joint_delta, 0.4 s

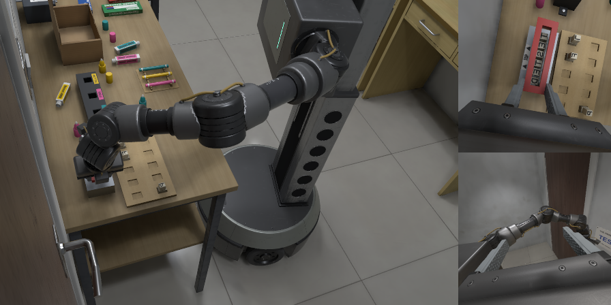R joints 89 20 -37 137 -51 -7 -58, 315 65 495, -4 100 -7, 100 4 6, 110. L joints 103 40 -125 68 -52 35 -132, 638 371 77, 8 -36 -93, -98 -22 0, 41. Torso joints 654. Base. Camera 535 1114 1070, -20 -62 -76, -98 14 14

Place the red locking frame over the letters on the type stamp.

L498500500499502499502491 B500500500
